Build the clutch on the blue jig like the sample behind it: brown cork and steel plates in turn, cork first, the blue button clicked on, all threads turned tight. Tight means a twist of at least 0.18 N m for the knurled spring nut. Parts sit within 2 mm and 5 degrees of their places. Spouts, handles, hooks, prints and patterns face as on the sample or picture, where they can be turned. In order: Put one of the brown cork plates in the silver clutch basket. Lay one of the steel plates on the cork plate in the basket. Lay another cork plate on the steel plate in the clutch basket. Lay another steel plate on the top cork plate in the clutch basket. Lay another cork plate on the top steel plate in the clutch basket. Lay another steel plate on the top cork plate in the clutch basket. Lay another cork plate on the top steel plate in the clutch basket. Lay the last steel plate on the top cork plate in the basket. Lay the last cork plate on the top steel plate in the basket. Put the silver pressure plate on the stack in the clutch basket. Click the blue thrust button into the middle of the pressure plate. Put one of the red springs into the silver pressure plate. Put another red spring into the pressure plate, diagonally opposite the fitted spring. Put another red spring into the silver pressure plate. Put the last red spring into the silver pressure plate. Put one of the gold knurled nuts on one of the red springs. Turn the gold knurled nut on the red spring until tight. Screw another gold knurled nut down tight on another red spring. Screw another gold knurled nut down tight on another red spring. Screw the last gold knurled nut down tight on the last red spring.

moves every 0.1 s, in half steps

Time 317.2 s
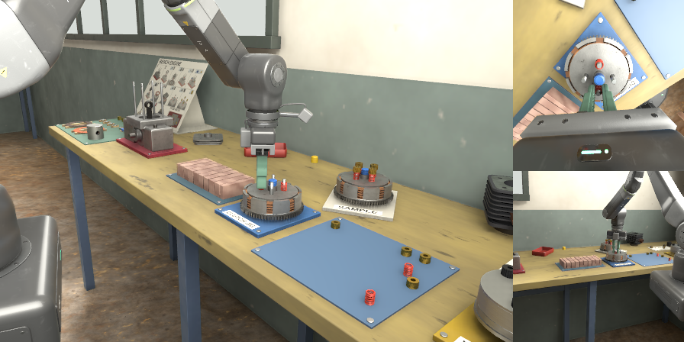C518 R507575452500600500500500400013e458445418

hold
hold
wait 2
R499478498
R498452496502500499505
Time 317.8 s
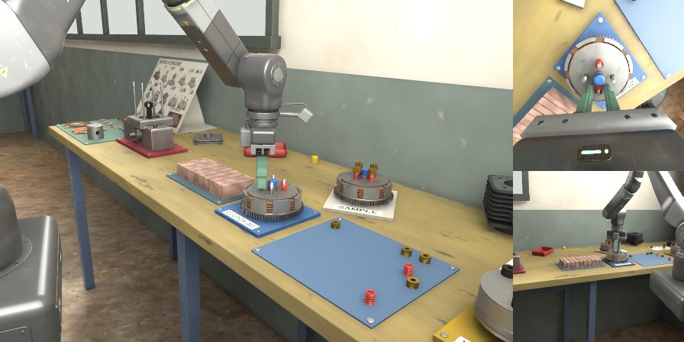C518 R507574452500600499500499400021e458445417

R503424492502498499500
R513414482500496500500
R539444458500488500500
R561486431500480500500
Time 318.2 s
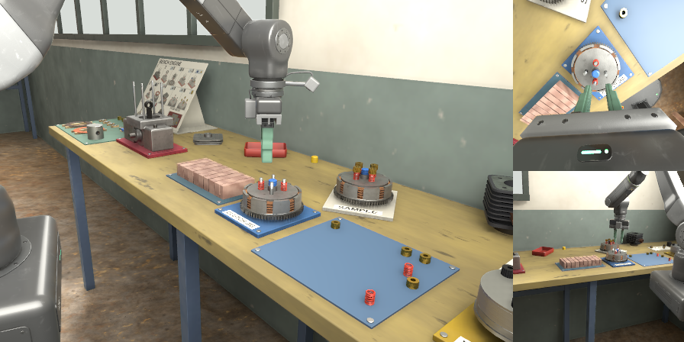C518 R511559448500600500505500400026e455437409

R573514418500476500500
R573522418500476500500
R572524416500476500500
R572524416499476498500
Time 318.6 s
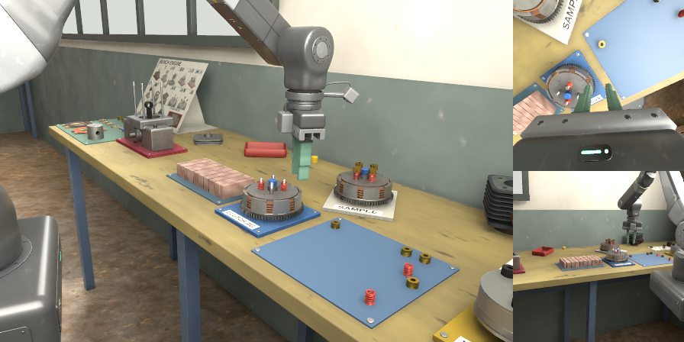C518 R527563431500600501523501403026e466440403

R573524418499476498500
R574524420499476498500
R571526419500476500500
R571524419500474500500
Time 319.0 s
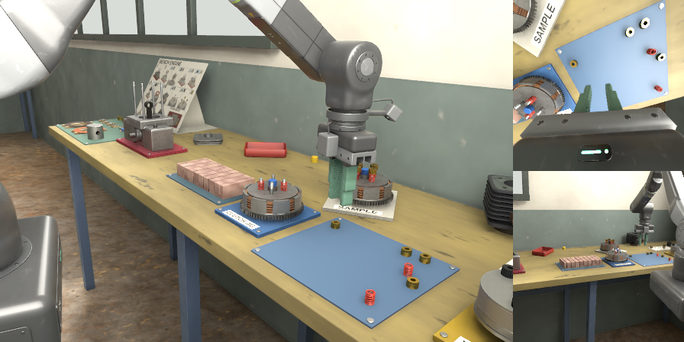C518 R543569414500600501540501408026e478446396

R571524419499474498500
R571524419499476498500
R572524421499476498500
R566526426500478500500
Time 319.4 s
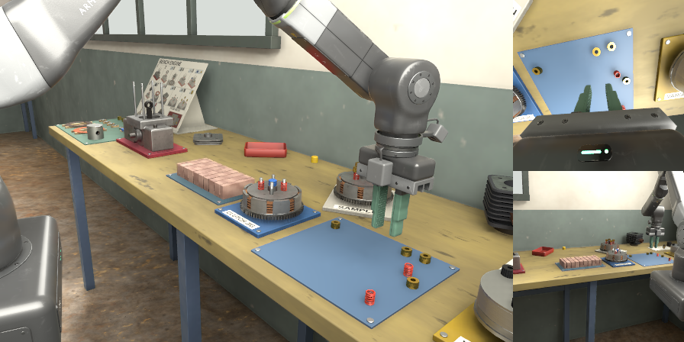C518 R559574396500600500557500418026e490455388

R542534450500486500500
R518538478499494498500
R504524496
hold
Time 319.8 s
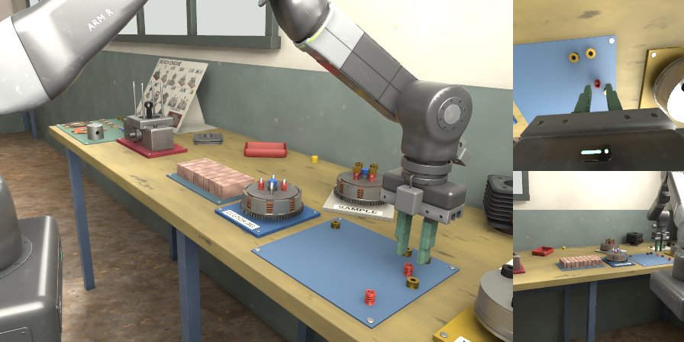C518 R566581390500600500562500422026e496461385

hold
hold
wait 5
R496498502
hold
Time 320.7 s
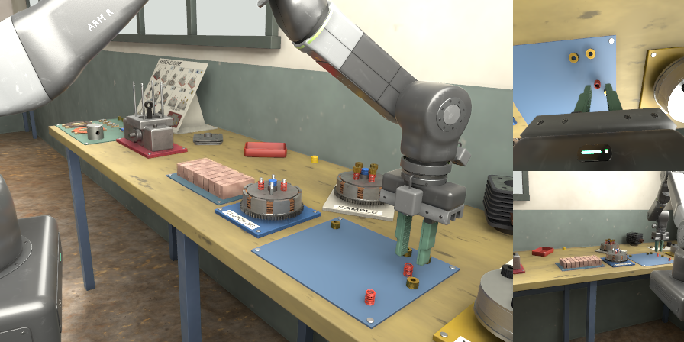C518 R565581390500600500562500422026e496461385

hold
hold
R498512501
R496524502
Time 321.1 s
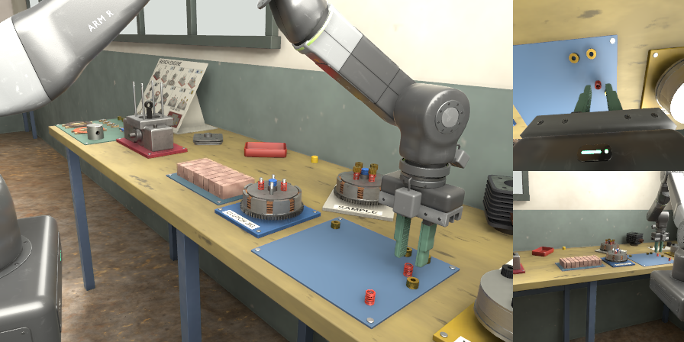C518 R565583390500600500562500422026e496462385

R496526502
R496522502
R496514502
R498506501
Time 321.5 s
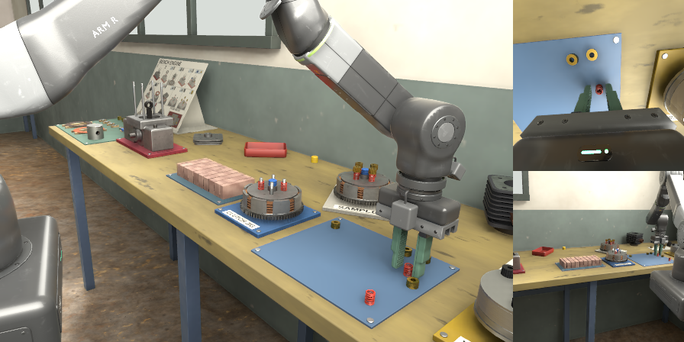C518 R565588390500600500562500422026e498465386

hold
hold
R498498501500500500484
hold
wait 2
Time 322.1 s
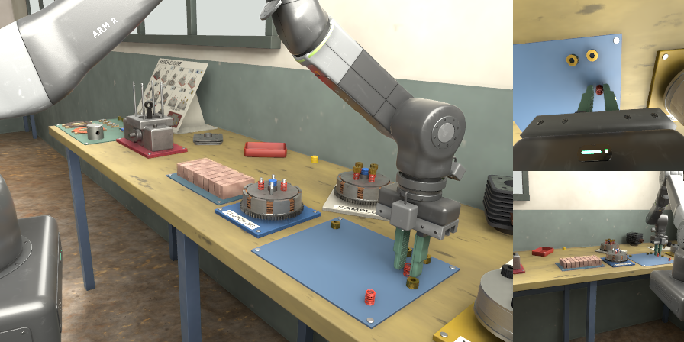C518 R565588390500600500562500422013e498465386

hold
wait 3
R496478502
R491458509500496500500
R471450535500490500500
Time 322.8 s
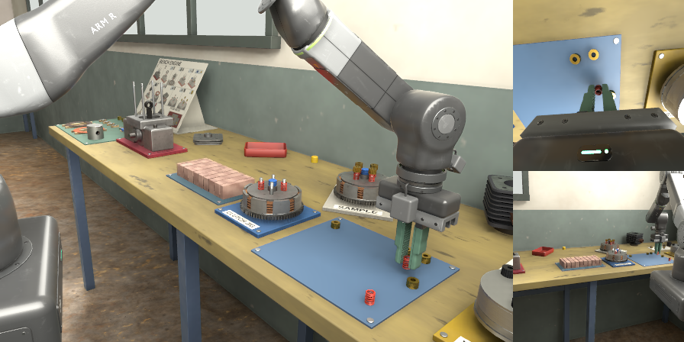C518 R565585391500600500562500422013e496462386

R451456563500482500500
R438464581500478500500
R434472587500476500500
R432476588500474500500
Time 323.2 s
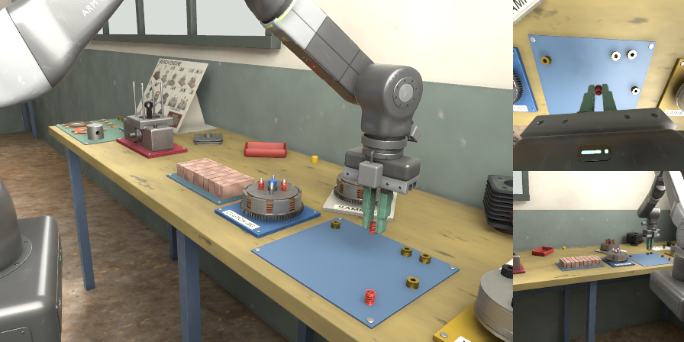C518 R552576407500600500574500433013e486453394

R432476588500474500500
R432476586500476500500
R433476585501476502500
R434476587501476502500
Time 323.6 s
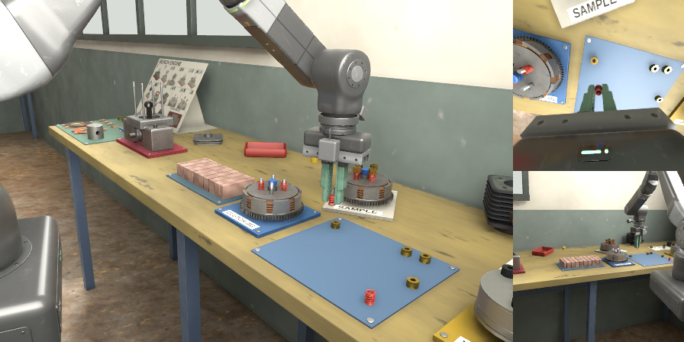C518 R538571426500600500585500448013e475448403

R434476587500476500500
R433476585500476500500
R433476585501476502500
R435476584501476502500
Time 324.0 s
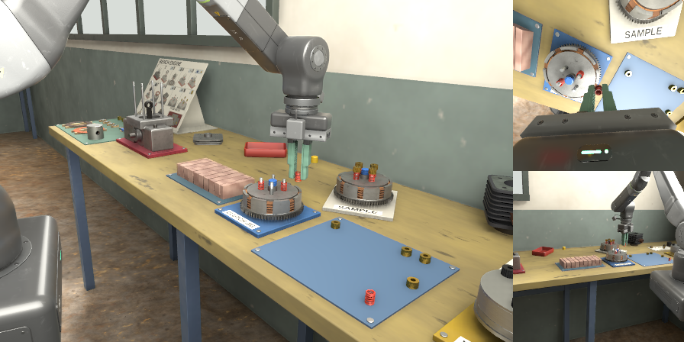C518 R523566445500600500593500464013e464444411

R440480580502476499500
R455498557502482499500
R473516531501490502500
R490514512
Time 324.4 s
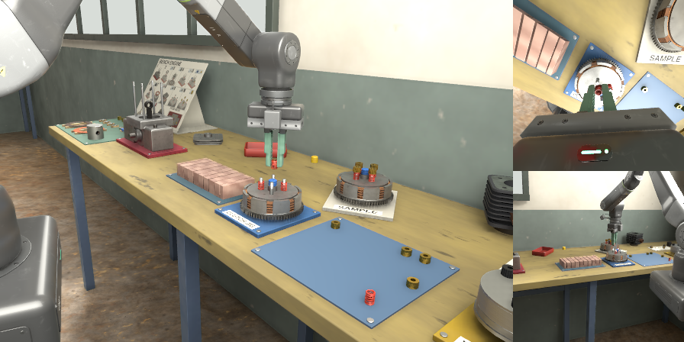C518 R514565457500600500597500476013e458444417

R498504501
hold
hold
hold
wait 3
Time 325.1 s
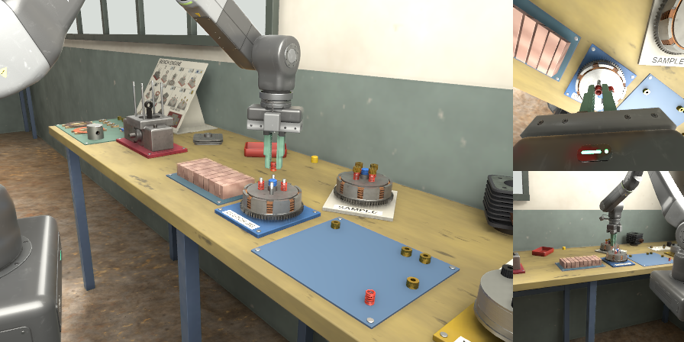C518 R513566458500600500597500477013e458445417

hold
R498498496
R500498496
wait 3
R498506496
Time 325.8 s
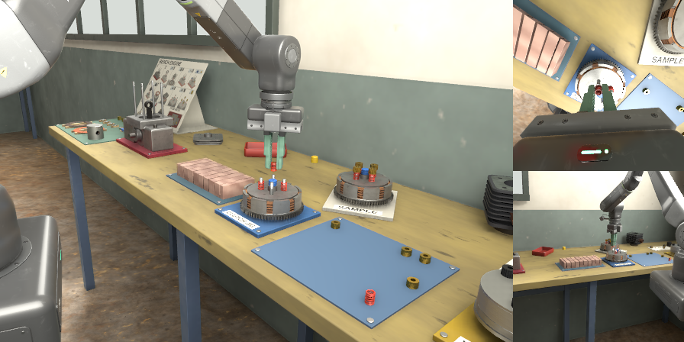C518 R514566458500600500597500477013e459445417

R500514496
R500522496
R499528498
R499530498
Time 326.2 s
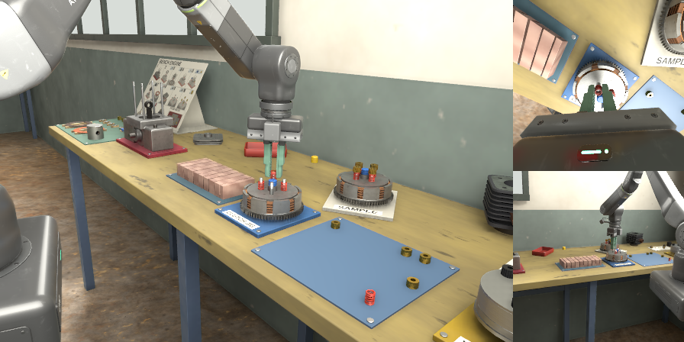C518 R514572458499600500597501477013e460447419

R499524498
R498514496
R498506496499500498510
R501500497499500498508
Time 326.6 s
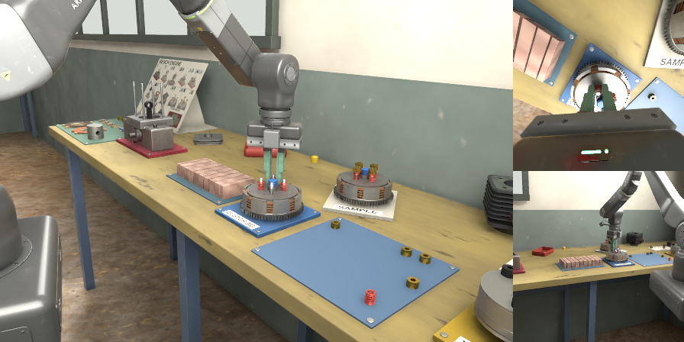C518 R513575458500600500597500477013e461449420

hold
R499498498
hold
hold
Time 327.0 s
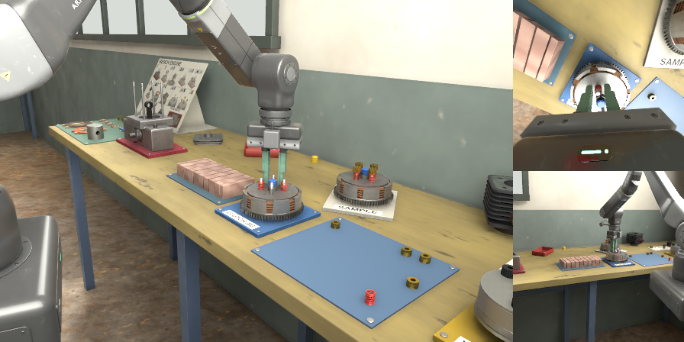C518 R514575457500600500597500477021e461449420

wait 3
R498478496
R501456493502500499505
R510438470
R519436444
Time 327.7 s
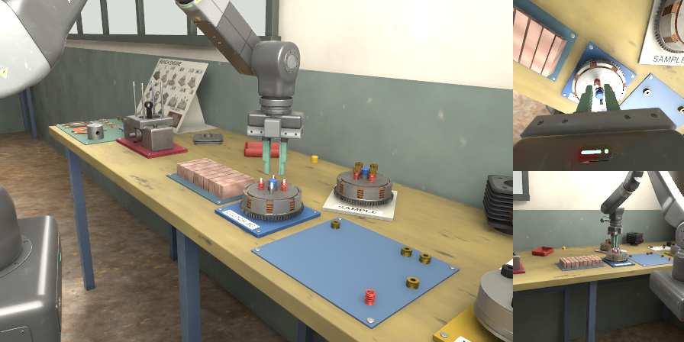C518 R514567455501600500597499477021e459444416

R527462417
R533496401
R534516395
R534520395
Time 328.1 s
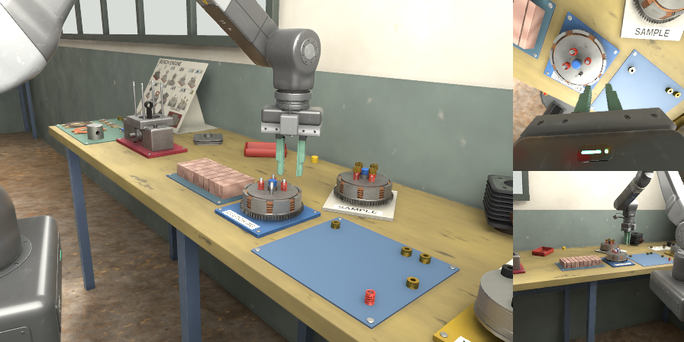C518 R521563438500600500597500477026e463440405

R534518395
R536518394
R536518394
R535518397
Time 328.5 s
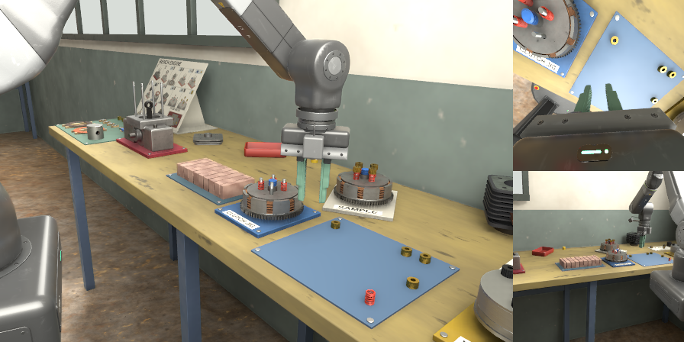C518 R529568416500600501597500477026e470440396

R535518397
R534518395
R534518395
R533518398
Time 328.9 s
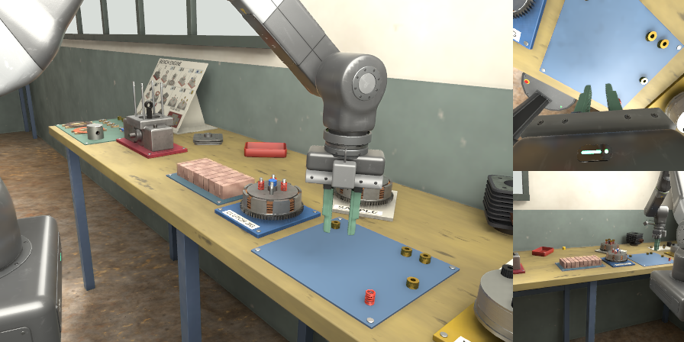C518 R538573391500600501597500477026e478442385

R534520400
R533524405
R521530435
R510536470
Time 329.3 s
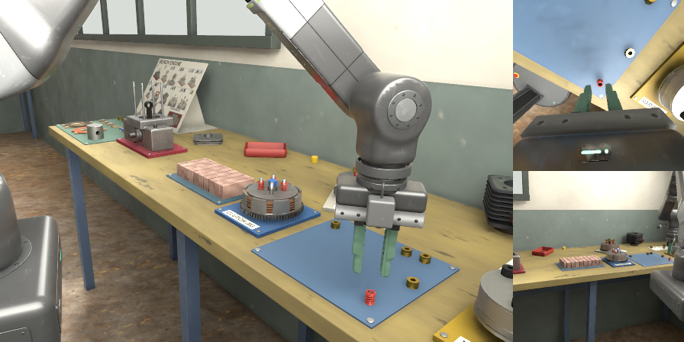C518 R545578372500600501597500477026e486447376

R501524493
hold
hold
hold
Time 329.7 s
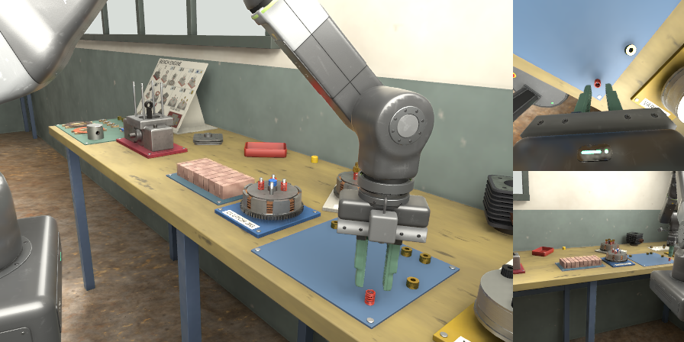C518 R545581371500600500597500477026e488449375

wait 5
R499498503
hold
hold
hold
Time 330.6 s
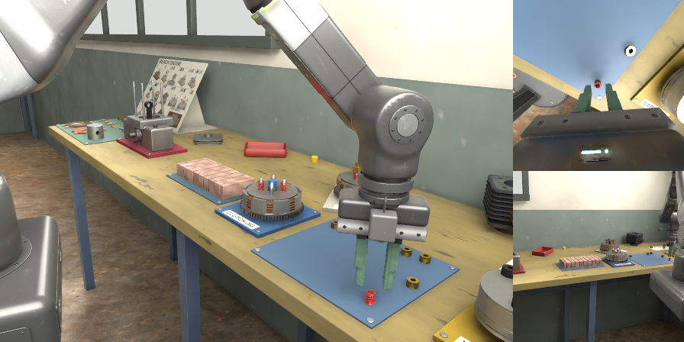C518 R545581371500600500597500477026e488449376

R496510502
R497522504
R497528504
R497524504
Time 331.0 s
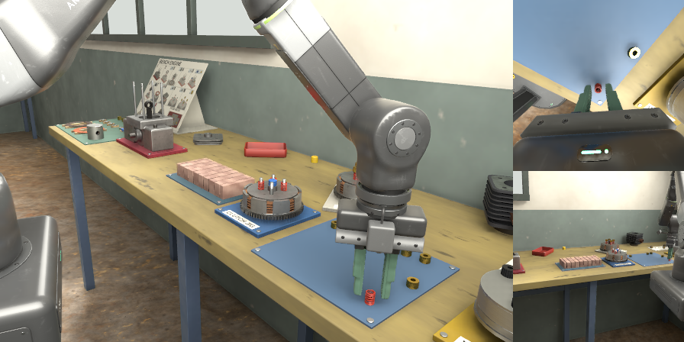C518 R545586372500600500597500477026e490452376

R496514502
R498506501
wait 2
R497498499500500500484
hold
